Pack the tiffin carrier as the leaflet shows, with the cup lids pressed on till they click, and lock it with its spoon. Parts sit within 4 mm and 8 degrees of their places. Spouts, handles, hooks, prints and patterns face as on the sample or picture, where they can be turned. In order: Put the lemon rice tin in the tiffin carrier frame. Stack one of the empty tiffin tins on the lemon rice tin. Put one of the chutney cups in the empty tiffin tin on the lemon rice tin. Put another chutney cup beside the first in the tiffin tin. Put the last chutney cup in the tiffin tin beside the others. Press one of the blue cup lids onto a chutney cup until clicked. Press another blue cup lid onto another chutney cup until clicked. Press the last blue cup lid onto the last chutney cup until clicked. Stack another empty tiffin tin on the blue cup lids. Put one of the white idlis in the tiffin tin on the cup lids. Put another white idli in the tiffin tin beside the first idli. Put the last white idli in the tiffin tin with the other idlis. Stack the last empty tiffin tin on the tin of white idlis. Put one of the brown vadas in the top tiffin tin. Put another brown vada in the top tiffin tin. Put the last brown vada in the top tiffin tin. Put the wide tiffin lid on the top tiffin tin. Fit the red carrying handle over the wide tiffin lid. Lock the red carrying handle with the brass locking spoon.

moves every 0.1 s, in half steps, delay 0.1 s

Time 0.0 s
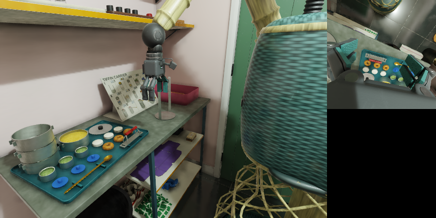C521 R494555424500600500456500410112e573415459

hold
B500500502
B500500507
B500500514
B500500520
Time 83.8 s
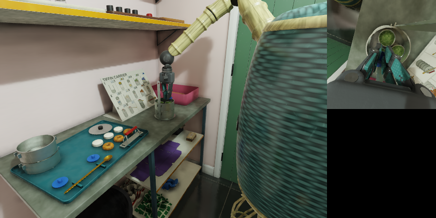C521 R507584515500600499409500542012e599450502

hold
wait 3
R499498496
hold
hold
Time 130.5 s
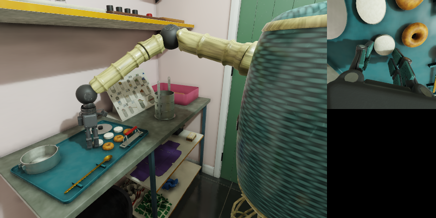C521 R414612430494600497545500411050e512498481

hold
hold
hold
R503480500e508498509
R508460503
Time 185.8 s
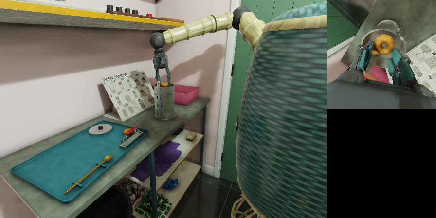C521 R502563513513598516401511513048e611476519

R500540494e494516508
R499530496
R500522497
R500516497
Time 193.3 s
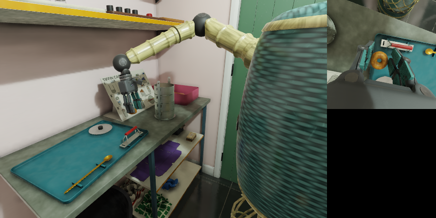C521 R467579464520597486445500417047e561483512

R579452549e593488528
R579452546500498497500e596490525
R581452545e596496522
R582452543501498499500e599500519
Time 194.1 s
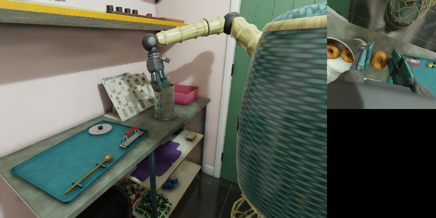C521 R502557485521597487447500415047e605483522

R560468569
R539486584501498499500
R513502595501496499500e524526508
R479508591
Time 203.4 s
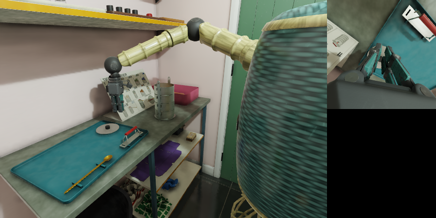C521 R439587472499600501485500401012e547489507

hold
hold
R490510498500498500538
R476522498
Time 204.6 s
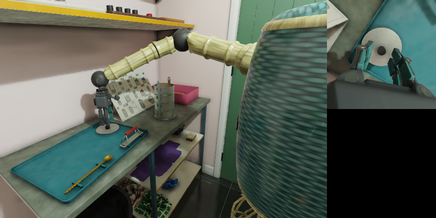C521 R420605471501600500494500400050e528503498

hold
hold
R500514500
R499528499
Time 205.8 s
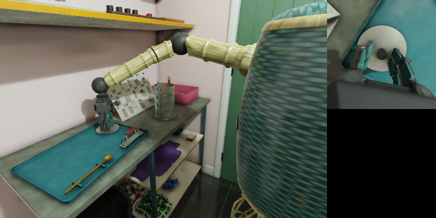C521 R420612471500600500494500400031e527507498

hold
hold
hold
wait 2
R500482500
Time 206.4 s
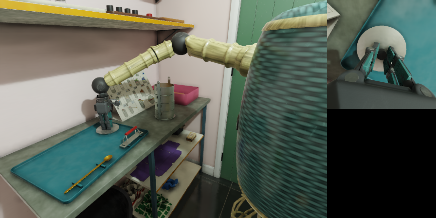C521 R420612471500600500494500400023e527507498

R504460499
R523436501e529464513
R545426501e547456524
R568428502e567452533
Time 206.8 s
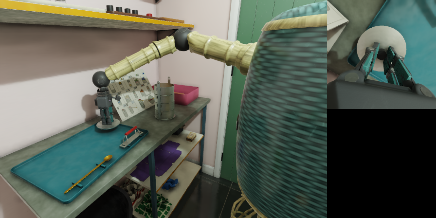C521 R427598471500600501494501400023e533499501

R583438504499498499500e577456537
R589446504e581460536
R592448504500498497500e584464533
R593450502500496497500e584468530
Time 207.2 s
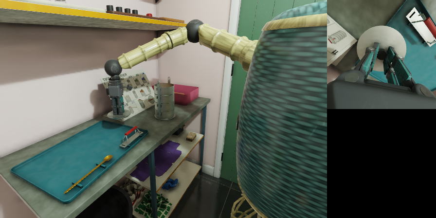C521 R444587472500600500495500400023e551490510

R590448502e588472529
R590446502499498499500e590476528
R592448504e593480525
R592448504500498497500e591482521
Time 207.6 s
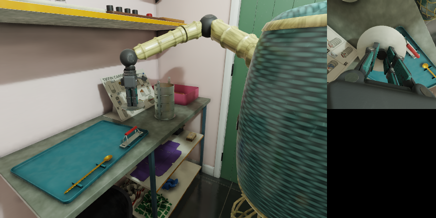C521 R464576474499600500497500400023e571484516

R593448502500498497500e593488519
R590448502500498497500e594494518
R592450504
R593454511499498499500
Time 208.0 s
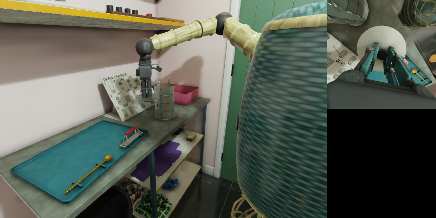C521 R484565475500600500499500400023e593482521

R594458518
R594464526500498497500e607530514
R592470536e606542513
R584478553e600552510
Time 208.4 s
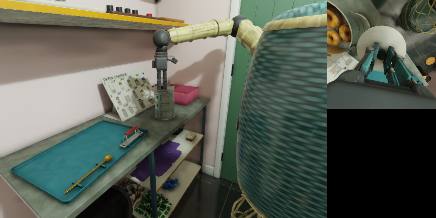C521 R505557481500600500500500400023e617489524

R575486567
R559496579
R543502586
R526506571
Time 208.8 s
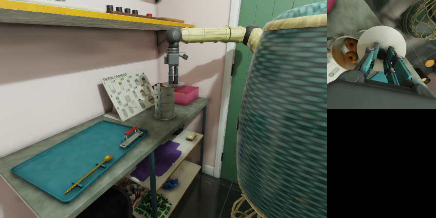C521 R518555498500600499500499400023e635501525

R514504550
R506502524
hold
hold
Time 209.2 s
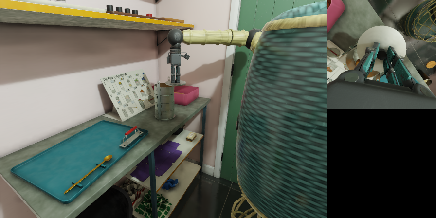C521 R520556505501600500500500400023e638504525

hold
R484500510
R468502519
R453506526
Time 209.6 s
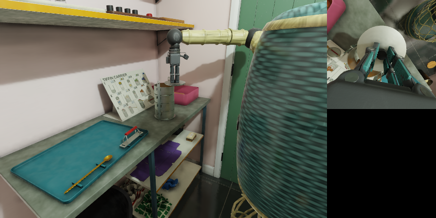C521 R516556507501600500500500400023e635501525

R444506531e452478504
R444502531501500501500
R451502527
R467506518
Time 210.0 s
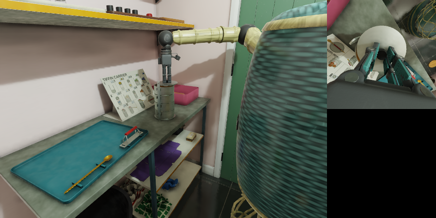C521 R504558514501600500500500400023e624496525

R481512509
R493516504
R499516501
R501510499
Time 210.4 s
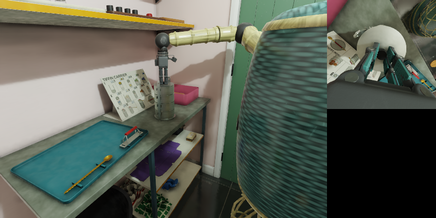C521 R502561515500600500500500400023e621495526

R501506499500500500511
hold
hold
hold
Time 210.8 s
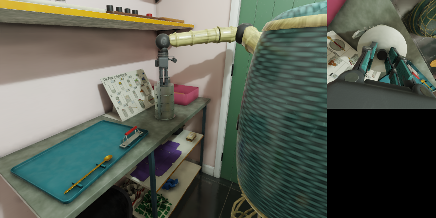C521 R502561515500600500500500400033e622496526

hold
hold
R499486499
R500470497500500500508
R506464489500496500500
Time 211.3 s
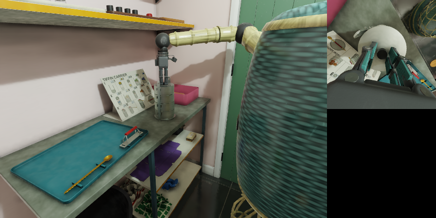C521 R502558515500600500500500400039e622495525

R515468475503490500500
R530480450504480499500e523512501
R540492426506472500500e530514499
R531508413507466502500e514504498
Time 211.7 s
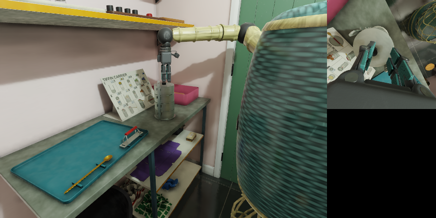C521 R508554505499600503514503401042e627496525

R509516405507464502500e490492498
R481526408508466500500e458476499
R461534413507470502500e435468498
R450540418506470503500e421466495
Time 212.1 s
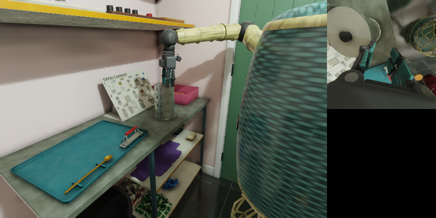C521 R506559485497600509539510408042e619491525

R445544425506470503500e414468494
R440546431507472504500e407472492
R435548435507474504500e405476491
R434550439506474506500e403486488
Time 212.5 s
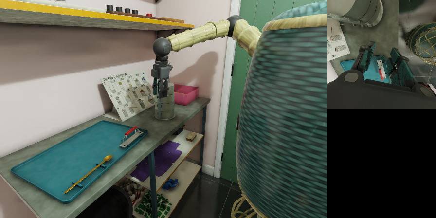C521 R492571468491599514559516421042e598485522

R434550439506472506500e403492485
R434550439504472507500e404494481
R431550439504472507500e403504479
R432550440504472507500e403510476
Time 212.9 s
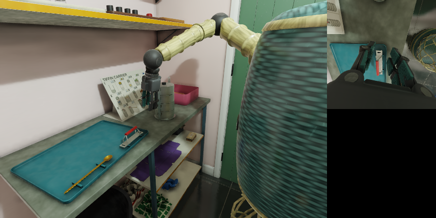C521 R479581456485598515572521434042e576483518

R434550439504474507500e407512475
R435548440503474506500e410514472
R438546443503474506500e417518474
R449538455501480507500
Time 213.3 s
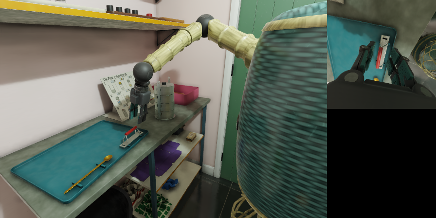C521 R464592442478597514584526452042e556486511

R465526469501486504500
R483512485
hold
R500500500499500501500
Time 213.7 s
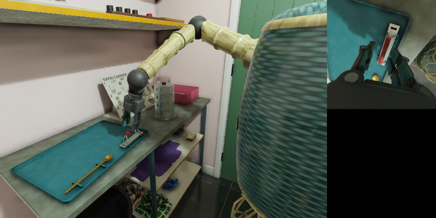C521 R461595439476596514586527456042e550487508

hold
R499502499
R499514499
R499528501
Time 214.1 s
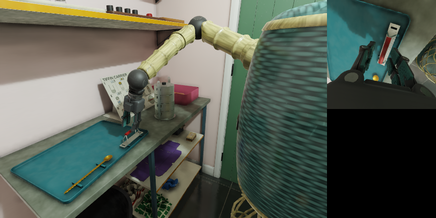C521 R461596439476596513586527456042e550488509

R499534501e491526505
R500532500e493522504
R501518499
R500504497
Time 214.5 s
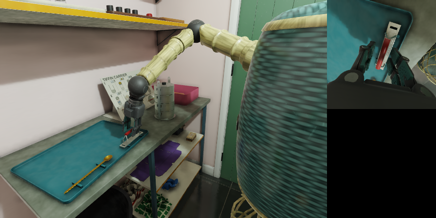C521 R461603439476596513586527456042e548492509

hold
R500500500500500500465
hold
hold
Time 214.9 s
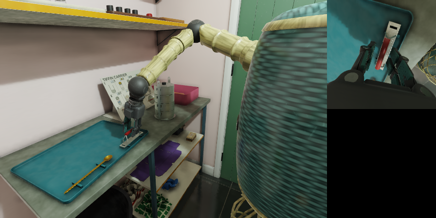C521 R461603439476596513586527456021e548492509

hold
hold
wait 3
R500482500
R501460501
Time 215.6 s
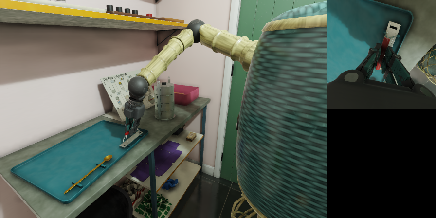C521 R460601439476596513586527456013e549491509

R507434507e534470507
R514414514e551464513
R522410529e566464517
R531414542500500500500e579468519
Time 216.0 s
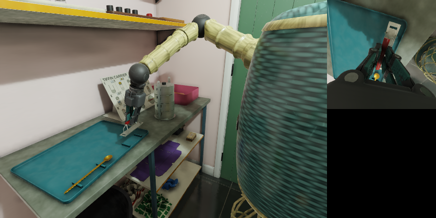C521 R463584443476596513585528456013e559483511

R538420549e587476522
R541422552e590482522
R541422555500502500500e590486519
R541424555e587490516
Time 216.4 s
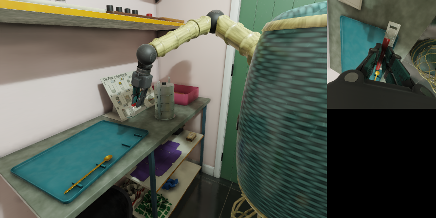C521 R472567454475596512585528456013e579479517

R541424555e585494513
R542424553e583500512
R544426555e582504511
R545430559503502500500e580508509
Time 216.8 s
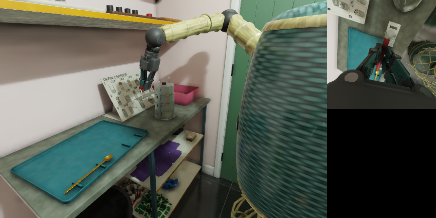C521 R481550467475596512585528456013e599479520

R546434563e580516509
R549442566e579522508
R552454572500502500500e580532509
R556470576500504500500e580542509
